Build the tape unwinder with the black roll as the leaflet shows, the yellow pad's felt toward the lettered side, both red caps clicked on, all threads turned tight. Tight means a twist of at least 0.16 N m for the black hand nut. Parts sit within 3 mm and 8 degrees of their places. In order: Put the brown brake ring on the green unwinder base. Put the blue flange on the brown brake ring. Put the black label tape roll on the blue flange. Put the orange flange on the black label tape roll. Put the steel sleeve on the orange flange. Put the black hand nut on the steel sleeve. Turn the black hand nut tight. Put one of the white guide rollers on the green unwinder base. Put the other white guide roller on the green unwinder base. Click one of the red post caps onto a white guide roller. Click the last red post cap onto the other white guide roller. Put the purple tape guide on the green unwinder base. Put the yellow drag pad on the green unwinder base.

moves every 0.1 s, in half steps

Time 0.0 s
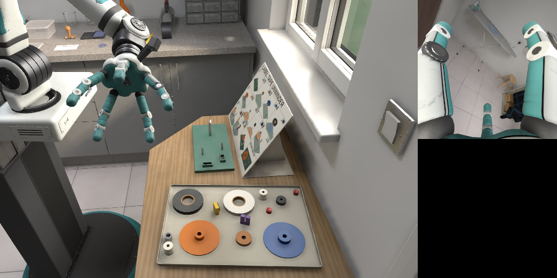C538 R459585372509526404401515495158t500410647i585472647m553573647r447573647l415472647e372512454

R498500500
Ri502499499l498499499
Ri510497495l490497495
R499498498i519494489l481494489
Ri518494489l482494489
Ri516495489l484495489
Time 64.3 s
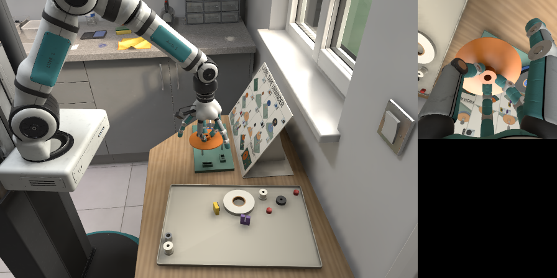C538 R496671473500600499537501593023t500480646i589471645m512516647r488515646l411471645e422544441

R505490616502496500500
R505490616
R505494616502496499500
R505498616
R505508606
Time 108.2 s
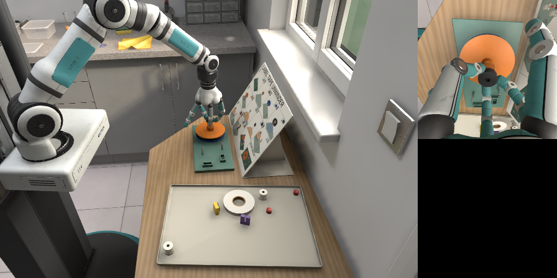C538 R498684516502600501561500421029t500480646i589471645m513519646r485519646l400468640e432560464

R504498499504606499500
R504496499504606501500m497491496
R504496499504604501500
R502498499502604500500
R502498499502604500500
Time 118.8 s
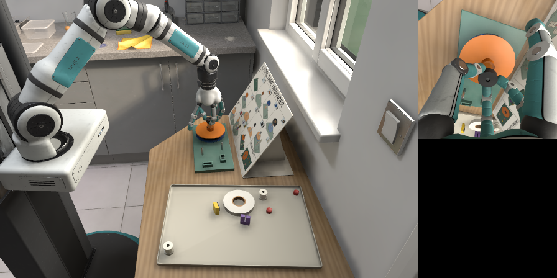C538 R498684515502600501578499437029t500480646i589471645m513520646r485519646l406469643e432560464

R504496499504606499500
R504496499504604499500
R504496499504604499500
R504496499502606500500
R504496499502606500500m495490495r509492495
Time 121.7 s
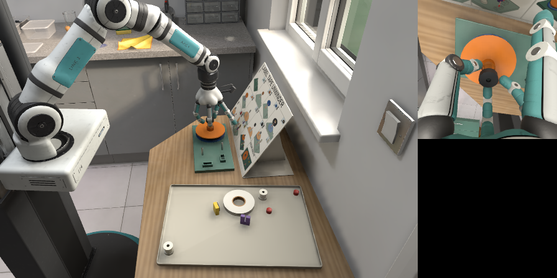C538 R498684516502600501440503420043t500472647i601467639m518524647r482525646l398467639e432560464

R498496500500488498500i509497493m499499500r500499500l488496490
R499496498500454498500i507498494r501498500l493498494
R500496498499424498500i506498495m499499500l494498495
R501498496499408498500
R500498498497400497500i505498496m499500500
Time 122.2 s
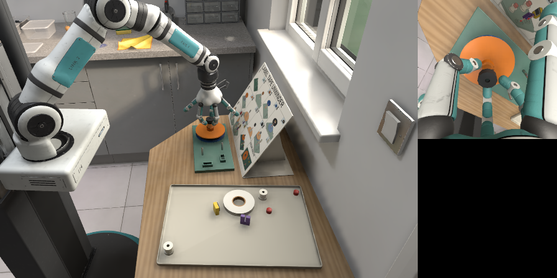C538 R499684516503600502484502401042t500471647i605466636m518523647r483523646l388464630e432560464

R499498498496394499500
R498498500496394499500
R499498498499394498500i504499496
R499496498499394498500i504499496
R499496498496394499500
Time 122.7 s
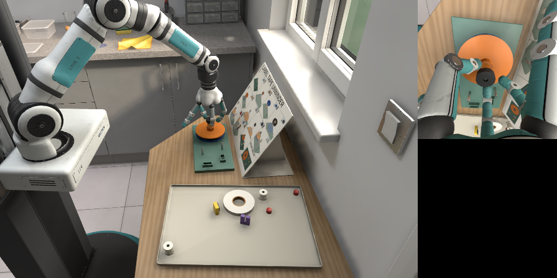C538 R499684516503600502579499438041t500471647i608465633m517523647r483523646l387463629e432560464

R498498500496394499500
R498498500497394497500
R499498498499396498500
R499498498498396500500
R499498498496394499500
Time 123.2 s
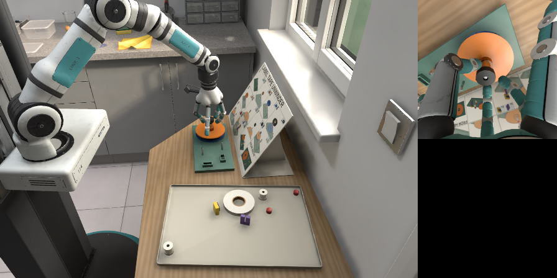C538 R499684516503600502595497530041t500471647i608465633m517523647r483523646l387463629e432560464

R498498500497394497500
R496496499497394497500
R497496497497394497500
R499498498497394497500
R499498498496394499500
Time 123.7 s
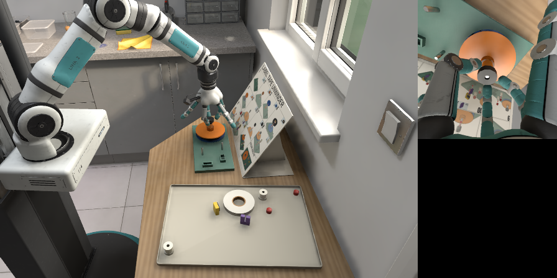C538 R499684516503600502528497596041t500471647i608465633m517523647r483523646l387463629e432560464

R498498500496394499500
R498498500499396498500
R499498498499396498500
R499496498497394497500
R499496498496394499500
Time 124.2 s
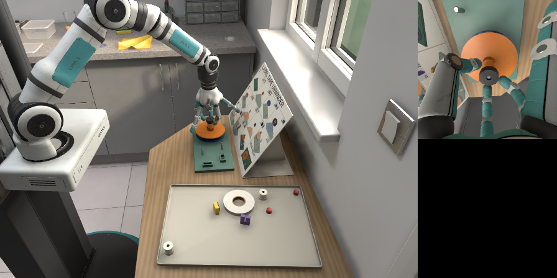C538 R499684516503600502436501577041t500471647i608465633m517523647r483523646l387463629e432560464

R498498500496394499500
R499498498497394497500
R498498500499394498500
R498498500499394498500
R499498498497396497500
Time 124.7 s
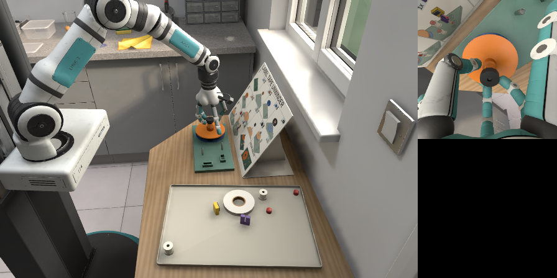C538 R499684516503600502400503491041t500471647i608465633m517523647r483523646l387463629e432560464

R497496497497414497500
R497496497498454500500
R499498498
hold
hold
Rt500504500m498497500r502498500
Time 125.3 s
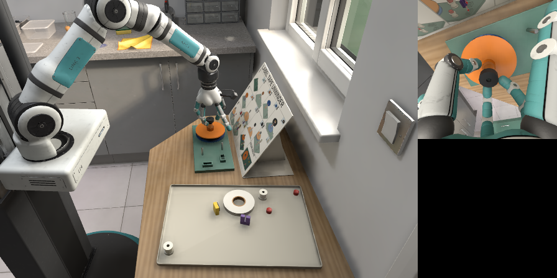C538 R499684516503600502408503462041t500471647i608465633m517523647r483523646l387463629e432560464

Rt500505500m497496500r503496500
Rt500505500m497496500
Rt500505500m499498500r503496500
Rt500505500m500500499r500500499
Rt500505500r500500499
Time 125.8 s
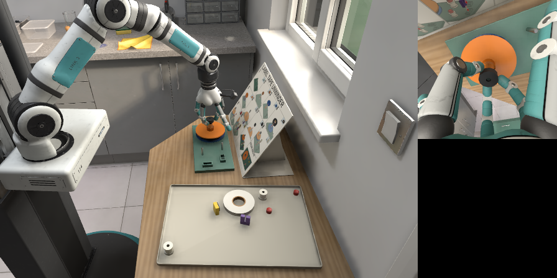C538 R499684515503600501408503462032t500478647i608465633m515521647r485520647l387463629e432560464

Rt500505500
Rt500502499m498497499r502497499
Rt500507496i502499498m495493497r505493497l502501502
Rt500511493i499500501m492489495r508489495l505502505
R498498500502520500500t500513492i496501503m492489494r509489494l506502506
R498496500502560500500i495502504m492489494l506502505
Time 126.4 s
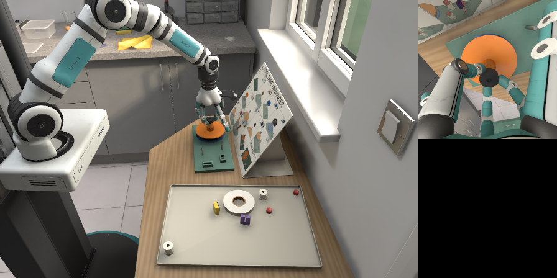C538 R499684516503600502404503473029t500481646i606466636m516520646r486520646l392465634e432560464

R499496498504592501500i495502504m491490494r507490495l507502506
R498496500504604501500i494502504l506502504
R498496500504606501500i494502504l504501503
R498496500504606501500
R498496500504606501500i495501503m489491494l504501503
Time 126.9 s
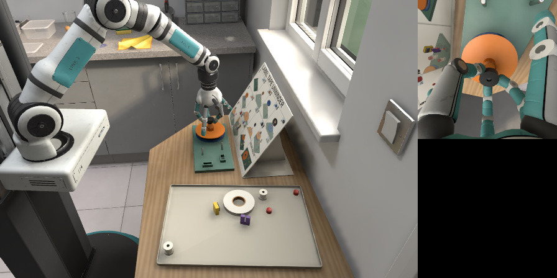C538 R499684515503600502422501562029t500481646i598468641m516519646r487519646l399467639e432560464

R498496501503606503500l501500501
R498496501503606503500
R500496502504606501500
R499496504504606501500i498501501m489493495
R499496504504604501500
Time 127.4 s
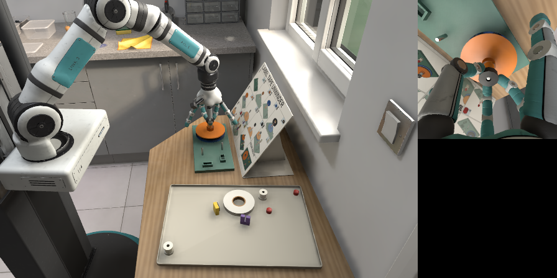C538 R499684515503600501508499600028t500479646i594469643m515518646r487518646l401468641e432560464

R499496504504604501500
R501496504504582501500i498501501r506493496
R501496504504556499500
R501496504502540499500
R503496505502536499500
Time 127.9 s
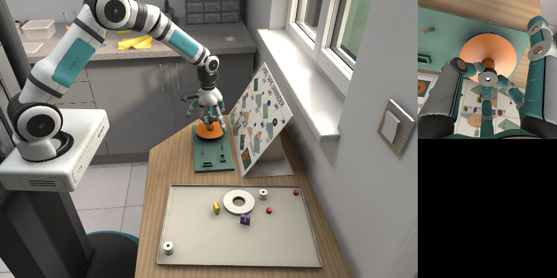C538 R498684515502600501563498577028t500479646i592470644m514518646r485517646l401468641e432560464

R503496505504534499500i498500500m492493495r508493495
R503496505504534499500
R503496505502536499500t500515492i498501501r508494495
R503496505502536499500
R503496503502534499500
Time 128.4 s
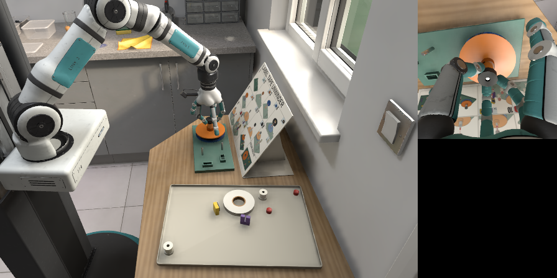C538 R498684515502600501585498553028t500479646i590471645m514518646r485517646l401468641e432560464

R503496503502534499500
R503496503502536499500
R503496503502536499500
R503496503504548499500
R503496503504574499500
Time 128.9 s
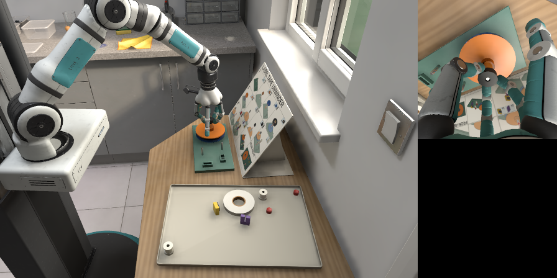C538 R498684515502600501599498516028t500479646i589471645m514519646r485518646l401468641e432560464

R503496503504596499500m494493496
R505496503504604499500
R505496503504606499500
R506496501504606499500
R504496501504606499500
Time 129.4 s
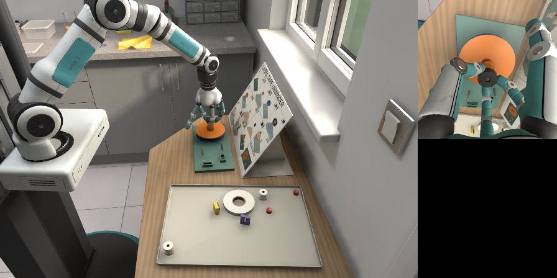C538 R498684515502600502576499435028t500480646i589471645m513519646r484518646l401468641e432560464

R504496501504606499500r510493495
R504496501504606501500
R504496499504606501500
R504496499502606500500t500514493m494491495r510492494
R502496499502606500500
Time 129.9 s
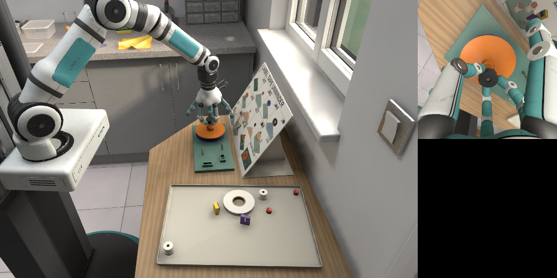C538 R498684516502600501480502402029t500481646i589471645m514520646r485519646l401468641e432560464

R502496499504602501500
R502496499502570499500
R500496498500530498500
R500496498
Rm492490494
Rt500511494m493491495r508492495
Rt500505498m497496498r503497498l499500500
Rt500499500m500501500r500501500
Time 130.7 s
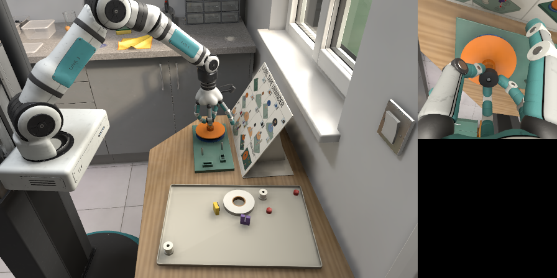C538 R498684516503600501442503419029t500481646i589471645m515520647r486520646l401468641e432560464

hold
Rm501501500r500501500
Rt500499500l501500501
Rt500498500m502501500r499501500l500500501
R499498498t500493500i505498497m503503500r498503500l497499498
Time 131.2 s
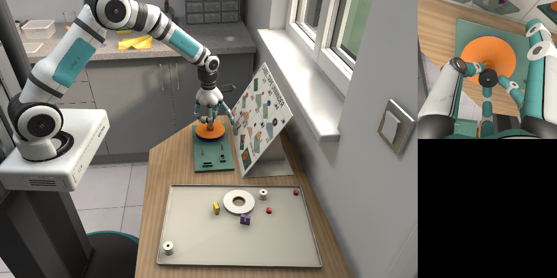C538 R499684516503600502442503419035t500478646i589471645m516522647r483522647l401468641e432560464

Rt500493500i513496492m502503500r498504499l493498494
Ri518494488m500501499l495498496
R499498498500498500500i515495490m499500500r500501500l491497492
R499498498500464500500i512496491r501499500
R499498498498424500500l492498494
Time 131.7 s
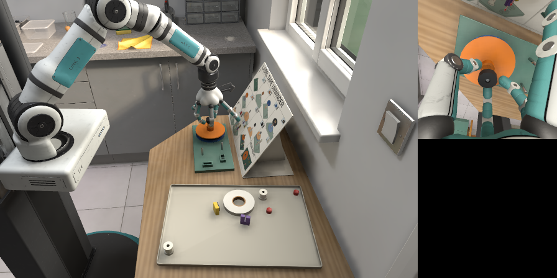C538 R499684516503600502451503413042t500472646i608465633m517524647r482525646l396466637e432560464

R498498500499400498500i504498496r501498500
R498498500499394498500i502499498l495498496
R497498497497394497500
R497498497497394497500i501500499l496499496
R498496500496394499500l496499496
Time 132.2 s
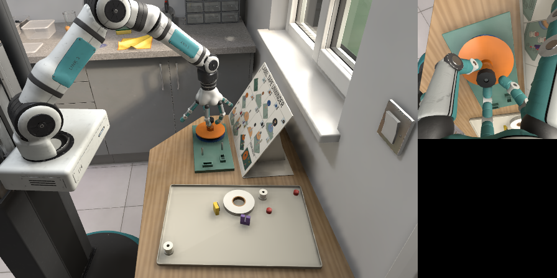C538 R499684516503600502551500414041t500472646i612463629m517524647r483523646l390464632e432560464

R499496498496394499500
R499498498496394499500
R499498498499394498500
R498498500499394498500
R498498500497394497500
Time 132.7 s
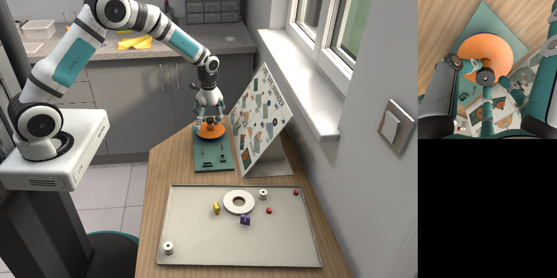C538 R499684516503600502600497494041t500472646i613464629m517524647r483523646l387464629e432560464

R498498500496394499500
R499498498496394499500
R499498498498404500500
R499496498499440498500
hold
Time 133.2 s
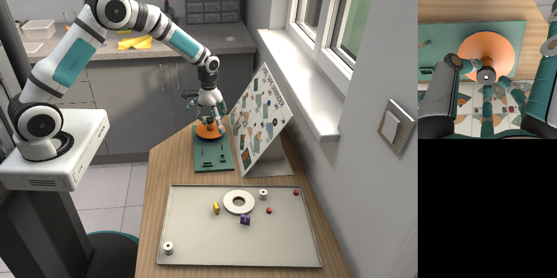C538 R499684516503600502577496564041t500472646i613464629m517524647r483523646l387464629e432560464

R498498500500498500500
hold
R499498498
Rt500501500m499498499r501499500
Rt500504500m497495499r502497500
Rm497496500
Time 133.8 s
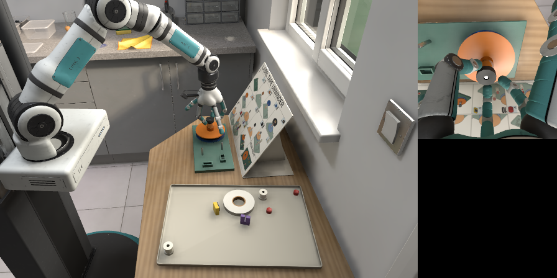C538 R499684516503600502577497564039t500473646i613464629m516522646r484522646l387464629e432560464

Rt500499500m498496500r502497500
Rm498497500r502496500
Rt500499500m497496500r502497500
Rr503496500
Rm497496500r503497500
